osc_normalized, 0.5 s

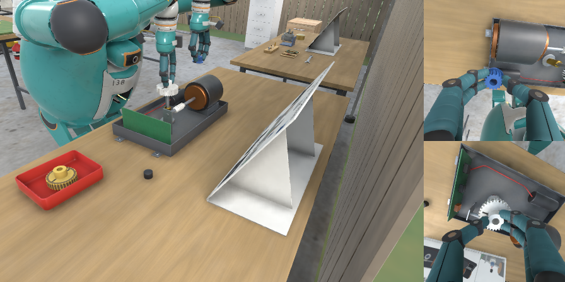R 352 -61 965, -1 3 -100, -38 92 3, 16, tips 0 -16 145, 12 16 146, -12 17 147. L 347 148 988, -1 0 -100, 0 -100 0, 20, tips 0 19 145, 12 -16 146, -12 -19 146. Base. Camera 810 -751 1272, -33 78 -53, 90 43 7

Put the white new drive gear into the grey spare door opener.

[-0.003, 0.001, -0.199, 0.000, 0.000, 0.000, 0.99, 0.000, 0.000, 0.000, 0.000, 0.000, 0.000, 0.000, 0.000, 0.000, 0.000, 0.000, 0.000, 0.000, 0.000, 0.000, 0.92, 0.000, 0.000, 0.000, 0.000, 0.000, 0.000, 0.000, 0.000, 0.000, 0.000, 0.000, 0.000]
